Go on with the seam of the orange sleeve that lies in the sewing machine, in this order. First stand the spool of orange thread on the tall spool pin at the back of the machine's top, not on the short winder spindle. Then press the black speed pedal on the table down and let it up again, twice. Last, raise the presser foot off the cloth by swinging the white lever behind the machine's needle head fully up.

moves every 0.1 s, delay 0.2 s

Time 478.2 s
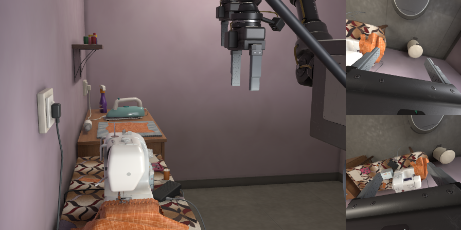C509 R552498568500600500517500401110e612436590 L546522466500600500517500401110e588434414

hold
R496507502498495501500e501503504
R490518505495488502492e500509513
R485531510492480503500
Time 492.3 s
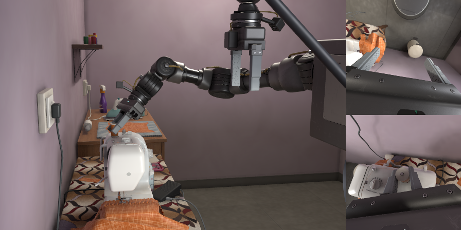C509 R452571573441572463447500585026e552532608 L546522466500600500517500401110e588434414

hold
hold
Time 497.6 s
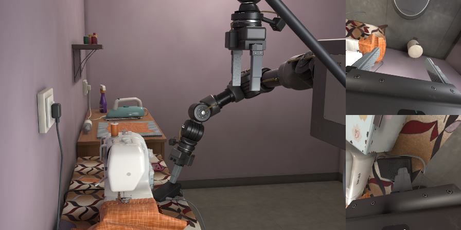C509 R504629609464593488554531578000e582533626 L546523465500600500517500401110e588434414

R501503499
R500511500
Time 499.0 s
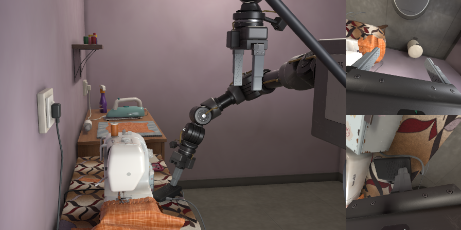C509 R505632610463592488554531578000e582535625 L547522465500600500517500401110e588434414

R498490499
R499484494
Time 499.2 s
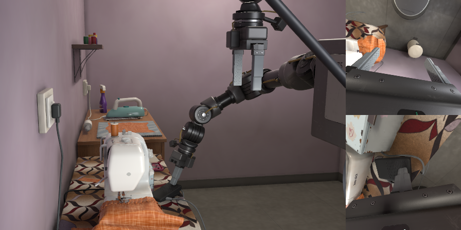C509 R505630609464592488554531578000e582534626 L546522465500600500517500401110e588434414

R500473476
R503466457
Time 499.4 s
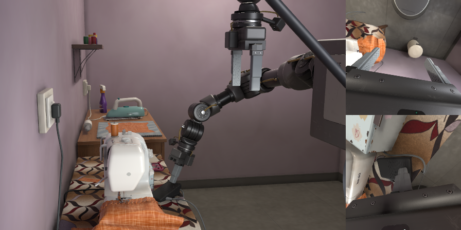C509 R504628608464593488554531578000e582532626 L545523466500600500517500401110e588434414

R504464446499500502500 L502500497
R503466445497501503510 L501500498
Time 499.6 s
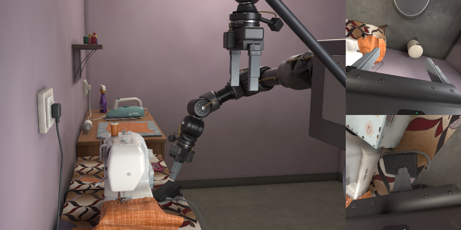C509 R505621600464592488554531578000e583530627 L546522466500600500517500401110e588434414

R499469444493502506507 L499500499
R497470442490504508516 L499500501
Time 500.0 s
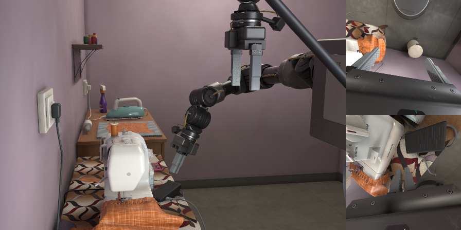C509 R505608578456588482554541573014e582528627 L546522466500600500517500401110e588434414

R494473439489507510500
R491475440489508510516e478516488
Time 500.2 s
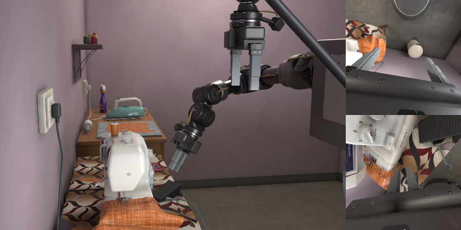C509 R505602566450583478554550568030e581530626 L546522466500600500517500401110e588434414

R489478441490509511500e472523483
R486479441490511512520e465529474
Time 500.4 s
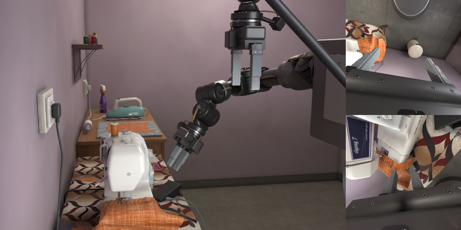C509 R503597554443578475554559560044e577533624 L546522465500600500517500401110e588434414

R483481440489514513500
R479483442490517513526
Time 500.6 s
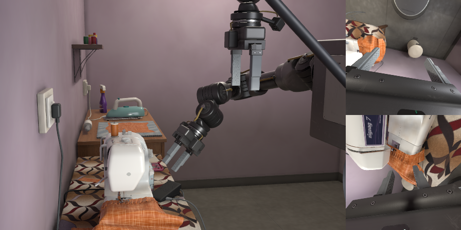C509 R501592542435571474553567552060e570539619 L546522466500600500517500401110e588434414

R475488446491519514500
R473490450491520515530e463540446
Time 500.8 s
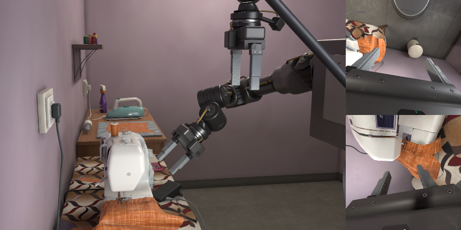C509 R497589530426563477552575540078e561546610 L546522466500600500517500401110e588434414

R481496462493514511500e470509463
R489499481497509506500e467472480
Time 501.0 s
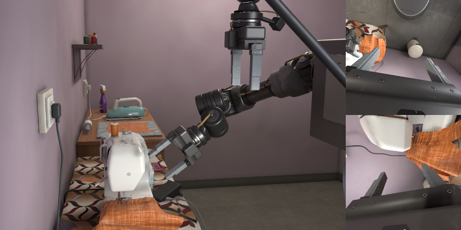C509 R491587519417554484548583528100e552554599 L546522465500600500517500401110e588434414

R491499500500507505500e469451490
R491500504500507504500e477463491
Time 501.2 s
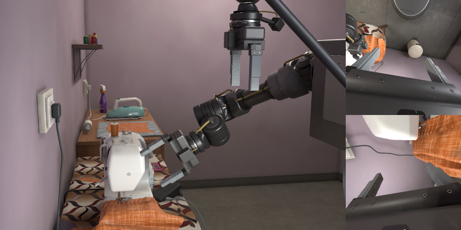C509 R489587514414549488546586523108e545551594 L546522465500600500517500401110e588434414

R492502501499506503500e485483488
R492502496499505503500
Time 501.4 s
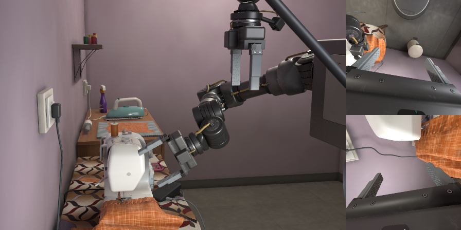C509 R487586515412546493544588520108e540542592 L546522466500600500517500401110e588434414

R492501495499505503500
R493501495499505503500
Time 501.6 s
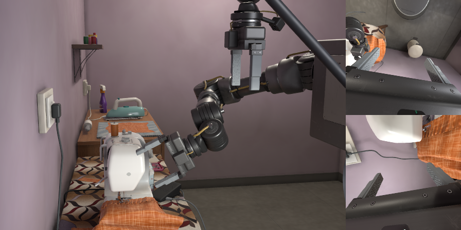C509 R485587514410544495543589518108e538540589 L546522466500600500517500401110e588434414

R494502496499505503500
R493501495499505503500
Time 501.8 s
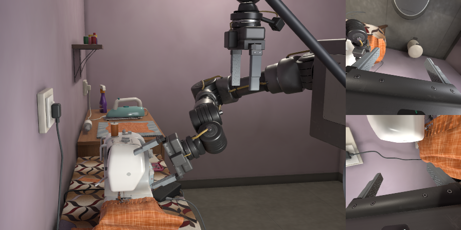C509 R484587513409542498542590515108e536541586 L546522465500600500517500401110e588434414

R492501495499505503500
R481504496499512508500
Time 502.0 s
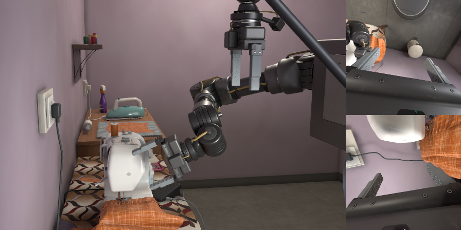C509 R482587512408540501540591513108e534541583 L546522466500600500517500401110e588434414

R467507497499521514500
R456511503500527519500
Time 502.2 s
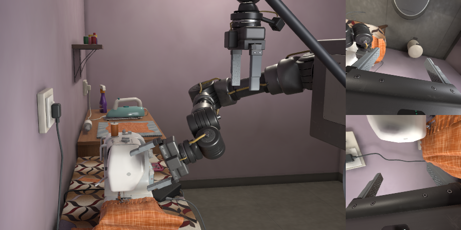C509 R479588512407536507537592510108e532542579 L546522466500600500517500401110e588434414

R452514511500528520500
R459513517501524518500
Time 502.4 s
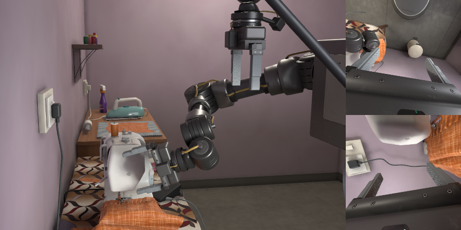C509 R471590512406525524526596503108e528544567 L546522466500600500517500401110e588434414

R469510518501519514500
R482506514501512508500
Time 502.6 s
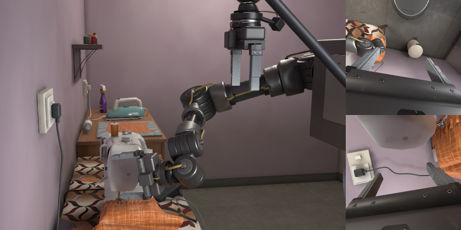C509 R461593514409512540513599500108e526546556 L546522465500600500517500401110e588434414

R493502507501505504500 L501500501
hold
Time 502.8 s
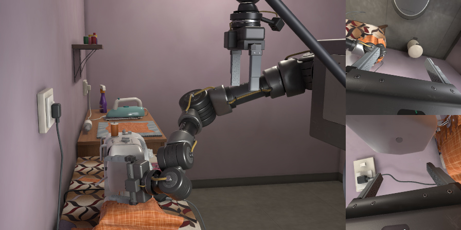C509 R457594518413506549507600500108e525548551 L546522466500600500517500401110e588434414

R500500500500500500500
hold
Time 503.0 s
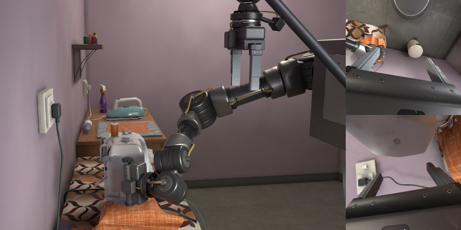C509 R457594518413504550505600501108e525548550 L546522466500600500517500401110e588434414

R498501503500502500500
R493502509500507500500
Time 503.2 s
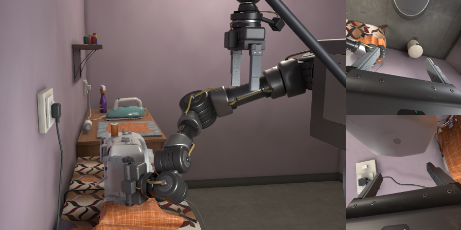C509 R457594518413505550506600500108e525548550 L546522466500600500517500401110e588434414

R486503516501512500500
R481503522501516501500
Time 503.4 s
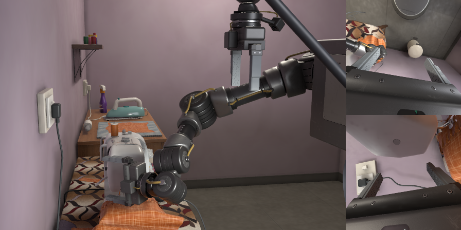C509 R456594520415504553505600500108e526549549 L546522466500600500517500401110e588434414

R480503525501518501500
R481504527501518501500
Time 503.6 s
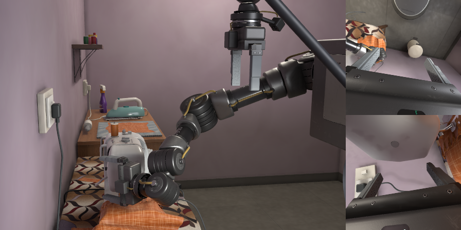C509 R452595524422504562505600501108e526552546 L546522466500600500517500401110e588434414

R483502526501517501500
R486501524501514501500
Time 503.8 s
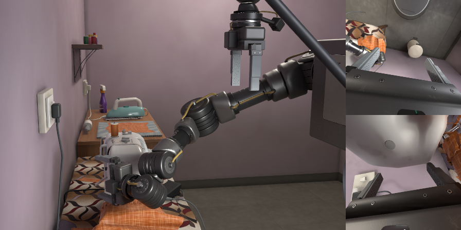C509 R447596529430503572504600501108e527554540 L546523466500600500517500401110e588434414

R490498520501511501500
R494492514501507500500
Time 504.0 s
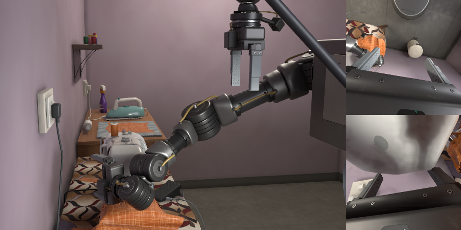C509 R444596534439501579504600501108e527555534 L546522466500600500517500401110e588434414

R496486508500504500500
R498481504
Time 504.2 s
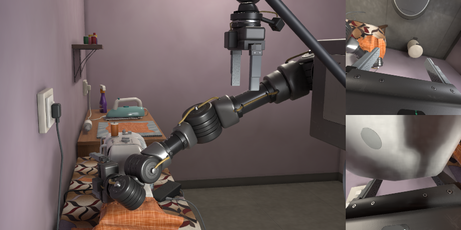C509 R443595537443501582504600502108e528555531 L546523465500600500517500401110e588434414

R500479502
R501478501
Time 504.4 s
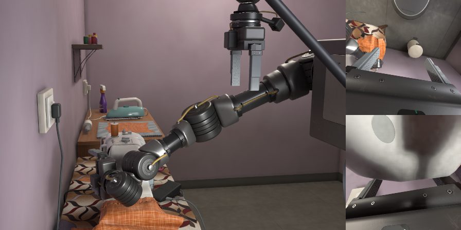C509 R442592538444501583504600501108e527553533 L545523465500600500517500401110e588434414

R501478500
R501479500
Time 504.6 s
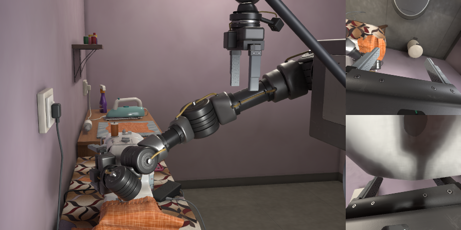C509 R442588538444501583504600501108e526551536 L545523466500600500517500401110e588434414

R501482499
R500485499
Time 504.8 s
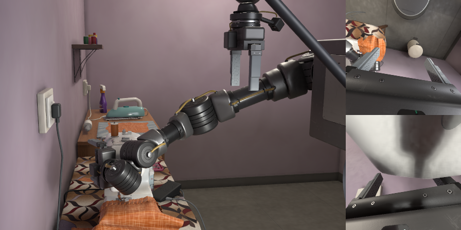C509 R442584539444501583504600501109e525549538 L546523466500600500517500401110e588434414

R500489500
R500491500
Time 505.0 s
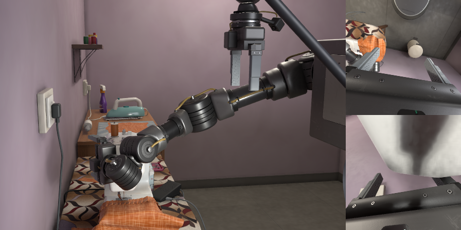C509 R442582538444502583504600501110e525548539 L546523466500600500517500401110e588434414

hold
hold
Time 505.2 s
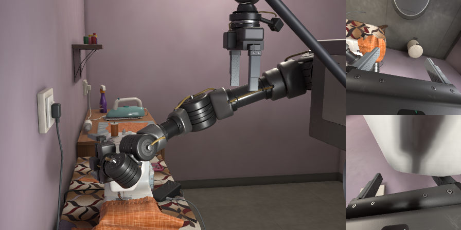C509 R442581538444503583504600500110e525548540 L545523466500600500517500401110e588434414

hold
R504500497502499501500
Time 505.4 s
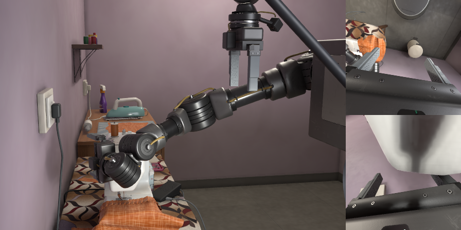C509 R442581538444502583504600500110e525548540 L545523466500600500517500401110e588434414

R506507492501496500500
R511508481501490499500
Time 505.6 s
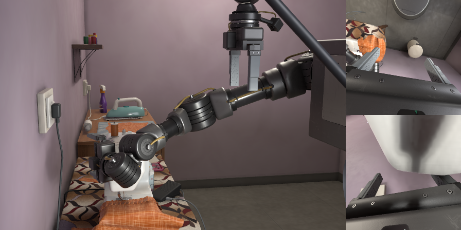C509 R442581538444502583504600500109e525548540 L545523466500600500517500401110e588434414

R516507472500485498500
R519504470499482498500
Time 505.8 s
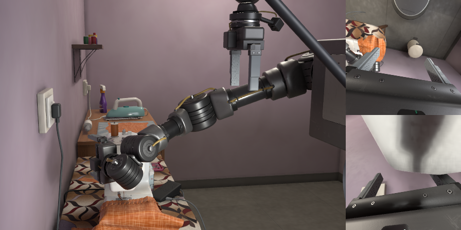C509 R444583535439502579504600501108e525549541 L546522465500600500517500401110e588434414

R521503471498481498500
R522502470498481498500
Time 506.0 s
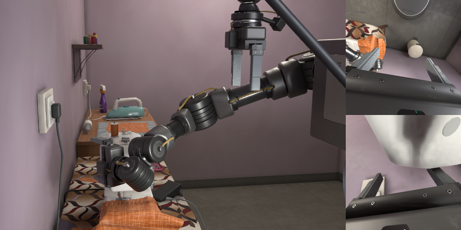C509 R448583529430503571505600501108e525548546 L546523465500600500517500401110e588434414

R521502465499481498500
R516502457500486499500
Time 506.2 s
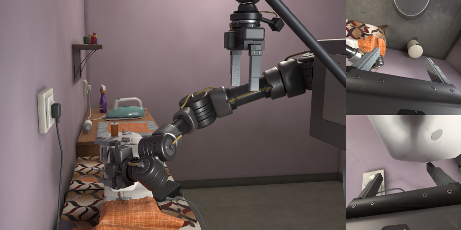C509 R452583523421505561506600500108e525547551 L546523466500600500517500401110e588434414

R509502452500492499500
R503501455
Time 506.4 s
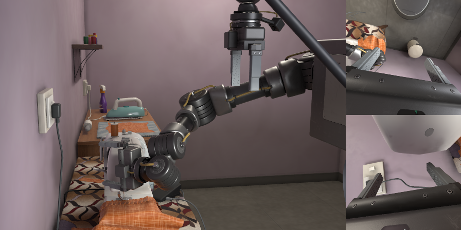C509 R456583515415505552507600500108e525547551 L546522466500600500517500401110e588434414

R501501464
R501501479
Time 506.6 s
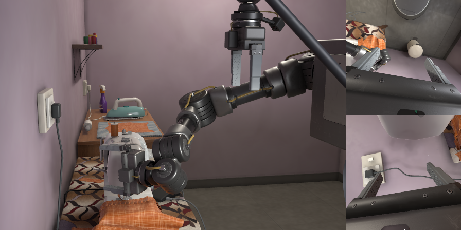C509 R456584506414506550507600500108e525548544 L546523465500600500517500401110e588434414

hold
hold
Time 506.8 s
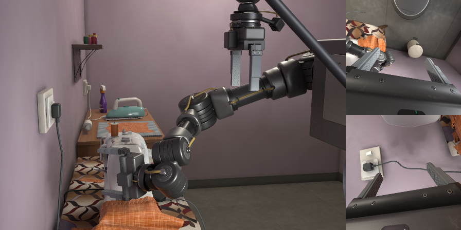C509 R457584500414506550507600501108e525548539 L546523465500600500517500401110e588434414

hold
hold
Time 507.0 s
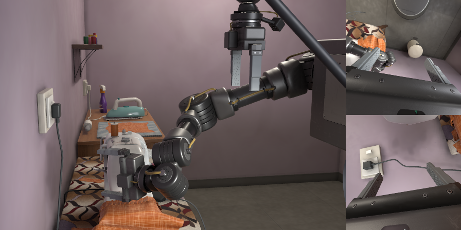C509 R457584500414506550507600501108e525549539 L546522466500600500517500401110e588434414

hold
R500499500
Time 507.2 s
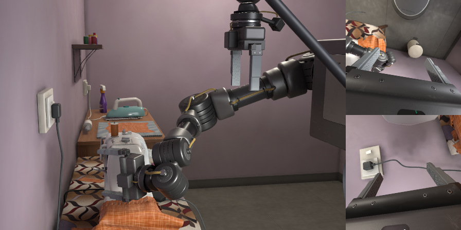C509 R457584501414506550507600500108e525549539 L546523466500600500517500401110e588434414

hold
hold
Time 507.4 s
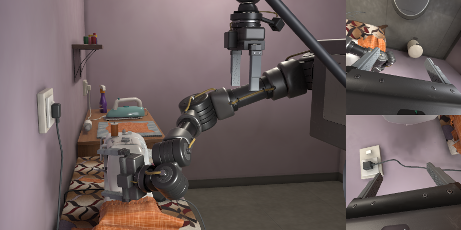C509 R457584500414506550507600501108e525548539 L546523465500600500517500401110e588434414

hold
hold
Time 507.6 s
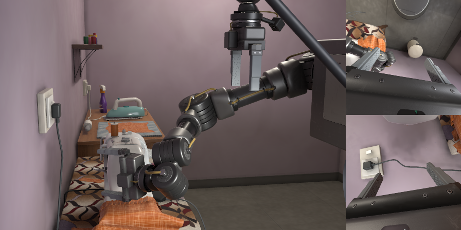C509 R457584501414506550507600500108e525548539 L546522466500600500517500401110e588434414

hold
hold
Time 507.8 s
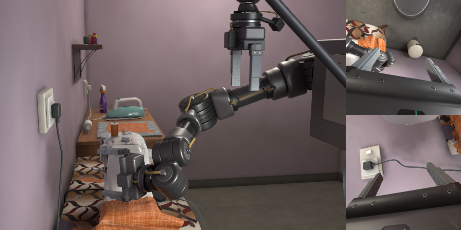C509 R457584501414506550507600500108e525548539 L546523466500600500517500401110e588434414

hold
hold
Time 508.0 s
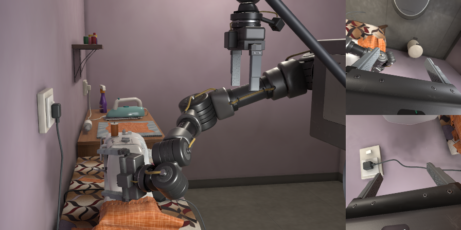C509 R457584501414506550507600500108e525548539 L546523465500600500517500401110e588434414

hold
hold
